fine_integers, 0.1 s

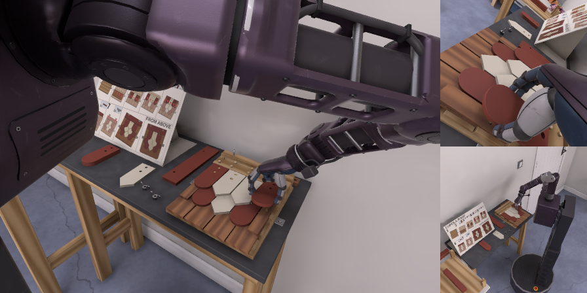R 333 -331 73, -11 5 -99, 38 92 0, 51, tips 13 8 105, 20 71 106, 5 71 105, -8 35 47, -18 35 43. Base. Camera -153 -272 475, 86 11 -50, 16 -98 6
33251,-33145,7312,-5867,-29614,-400,5053,1274,824,10459,1959,7149,10559,541,7125,10527,-807,3519,4720,-1837,3469,4316,0,0,0

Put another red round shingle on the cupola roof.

33215,-33199,7203,-5817,-29680,-430,3556,1306,2039,10361,1909,6531,10551,532,6398,10423,-811,3529,4695,-1813,3476,4327,-3,2,1
